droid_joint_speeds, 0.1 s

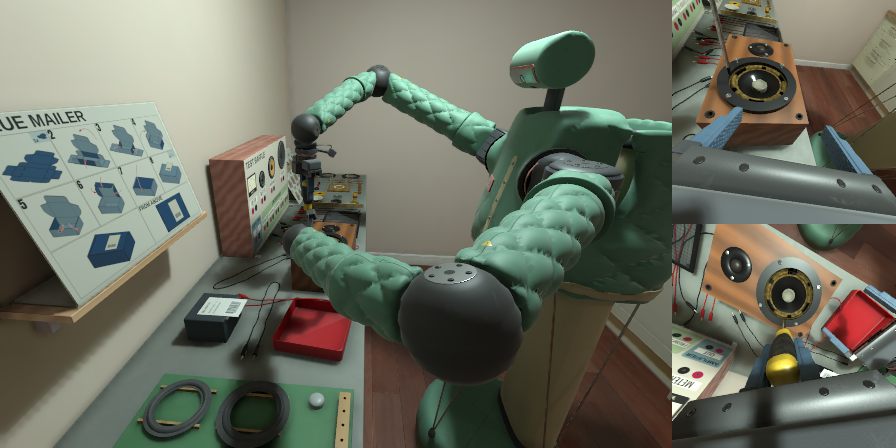R joints 119 27 -116 106 -68 73 29, 725 -14 1118, 0 0 -100, -66 75 0, 29. L joints 90 57 -106 116 -40 42 -75, 639 103 984, -18 -83 -53, -98 21 0, 110. Torso joints 691. Base. Camera 495 952 1443, 13 -91 -40, -99 -14 1

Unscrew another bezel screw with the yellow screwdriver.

[0.15, -0.18, -0.20, -0.05, 0.20, -0.17, 1.99, 0.83, 0.00, 0.00, 0.00, 0.00, 0.00, 0.00, 0.00, 0.00, 0.002, 0.000, 0.000, 0.00]
